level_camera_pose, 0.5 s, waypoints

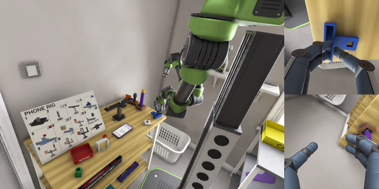R 258 436 1276, -18 93 33, -15 31 -94, 53, tips 0 -36 145, 12 34 146, -12 34 146. L 234 707 1060, 0 100 0, -65 0 76, 0, tips 0 10 144, 12 -7 146, -12 -7 146. Base. Camera 776, 6 47 88, 99 -13 0
R565609569482593533485531406053t500500500i500500500m500500500 L559677515500600500435500576000t500500500i500500500m500500500 B500500500

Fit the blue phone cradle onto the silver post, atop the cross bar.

L519647504501600497428503569000t500486493i500512494m500512494
